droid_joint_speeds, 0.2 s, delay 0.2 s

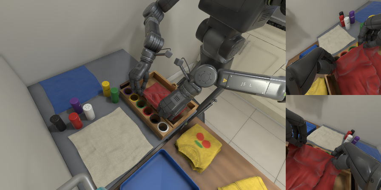R joints 42 14 -64 87 20 -55 62, 501 69 85, 1 35 -94, 98 18 8, 0, tips 14 50 121, 23 57 125, 4 58 125, -13 52 122, -28 54 109. L joints 57 52 -81 106 36 -57 75, 475 204 94, -5 -18 -98, -99 -10 7, 0, tips 18 -49 121, 20 -60 127, 4 -51 124, -12 -48 122, -27 -51 109. Torso joints 397. Base. Camera 755 425 608, -37 -50 -78, -86 50 8

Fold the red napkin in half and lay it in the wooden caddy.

[0.00, 0.00, 0.00, 0.00, 0.00, 0.00, 0.00, 1.00, 0.000, 0.000, 0.000, 0.000, 0.000, 0.000, 0.000, 0.000, 0.000, 0.000, 0.000, 0.000, 0.000, 0.000, 0.000, 0.00, 0.00, 0.00, 0.00, 0.00, 0.00, 0.00, 1.00, 0.000, 0.000, 0.000, 0.000, 0.000, 0.000, 0.000, 0.000, 0.000, 0.000, 0.000, 0.000, 0.000, 0.000, 0.000, 0.000, 0.000, 0.000, 0.00]
